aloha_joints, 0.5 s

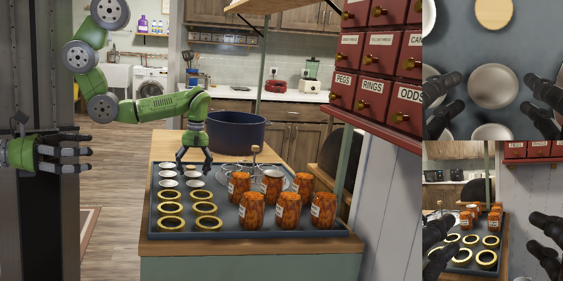R joints 5 -51 83 45 122 -92 14, 437 40 231, 31 95 0, 95 -31 0, 81, tips 18 -49 147, 18 48 147, -18 48 147, -18 -48 147. L joints 65 -32 45 92 132 130 -50, 202 480 41, 0 0 -100, 46 89 0, 66, tips 19 41 147, 18 -41 146, -18 -41 147, -18 41 147. Torso joints 810. Base. Camera 1209 -171 485, -78 56 -27, 57 82 7
[1.131, -0.567, 0.788, 1.604, 2.310, 2.274, -0.865, 0.53, 0.019, 0.041, 0.147, 0.018, -0.041, 0.146, -0.018, -0.041, 0.147, -0.018, 0.041, 0.147, 0.087, -0.890, 1.455, 0.784, 2.121, -1.612, 0.250, 0.64, 0.018, -0.049, 0.147, 0.018, 0.048, 0.147, -0.018, 0.048, 0.147, -0.018, -0.048, 0.147, 0.810, 0.000, 0.000, 0.000]

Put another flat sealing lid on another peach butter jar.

[1.133, -0.550, 0.749, 1.596, 2.345, 2.220, -0.831, 0.53, 0.019, 0.041, 0.147, 0.018, -0.041, 0.146, -0.018, -0.041, 0.147, -0.018, 0.042, 0.147, 0.087, -0.890, 1.455, 0.784, 2.122, -1.613, 0.250, 0.64, 0.018, -0.049, 0.147, 0.018, 0.048, 0.147, -0.018, 0.048, 0.147, -0.018, -0.048, 0.147, 0.810, 0.000, 0.000, 0.000]
